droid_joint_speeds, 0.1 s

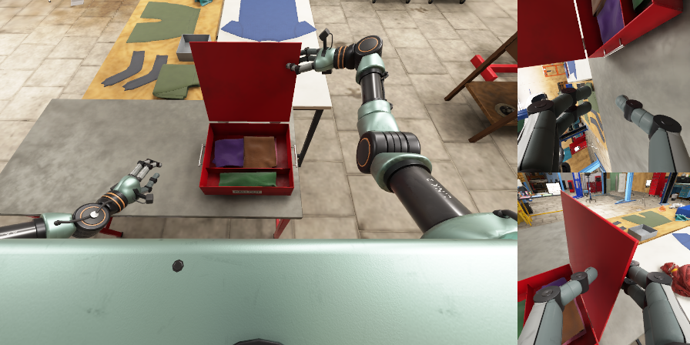R joints 53 7 46 68 -74 17, 760 -116 1214, 42 82 -38, 89 -45 2, 16, tips 0 -17 145, 12 16 146, -12 16 146. L joints -60 88 123 -63 -32 124, 417 356 1056, 84 -24 -49, -44 25 -86, 32, tips 0 25 145, 12 -24 146, -12 -24 146. Torso joints 896. Base. Head 0 63. Camera 117 2 1637, 45 0 -89, 0 -100 0

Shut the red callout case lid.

[-0.23, 0.03, 0.40, 0.07, -0.06, -0.01, 0.87, 0.000, 0.000, 0.000, 0.000, 0.000, 0.000, 0.000, 0.000, 0.000, -0.09, 0.15, 0.01, -0.04, -0.15, 0.13, 0.75, 0.000, 0.000, 0.000, 0.000, 0.000, 0.000, 0.000, 0.000, 0.000, 0.000, 0.000, 0.000, 0.00, 0.00, 0.00]
